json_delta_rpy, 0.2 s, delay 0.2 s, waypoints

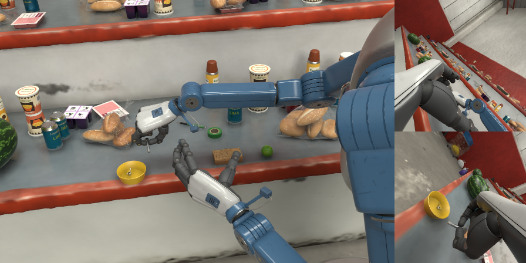R 914 -13 91, 41 -6 -91, 55 81 20, 0, tips 25 54 154, 26 77 157, 9 64 89, -14 61 80, -32 60 72. L 535 93 278, 58 -80 14, -76 -59 -26, 136, tips 21 15 175, 30 -148 177, 6 -149 178, -18 -150 173, -40 -147 146. Camera -24 834 963, 52 -65 -55, -79 -61 -4

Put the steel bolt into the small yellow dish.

{"right": {"position": {"x": 1.4, "y": 53.1, "z": 2.5}, "rotation": {"roll": -4.1, "pitch": -4.4, "yaw": 5.7}, "thumb": {"thumb_x": 0.8, "thumb_y": 5.6, "thumb_z": -2.5}, "index": {"index_x": 0.8, "index_y": -4.9, "index_z": -2.5}, "middle": {"middle_x": 0.0, "middle_y": -0.7, "middle_z": 0.8}, "ring": {"ring_x": -0.2, "ring_y": 0.3, "ring_z": -0.3}, "little": {"little_x": 0.5, "little_y": 0.0, "little_z": 0.2}}, "left": {"position": {"x": -0.1, "y": -0.3, "z": 0.1}, "rotation": {"roll": 0.1, "pitch": -0.1, "yaw": 0.0}}}
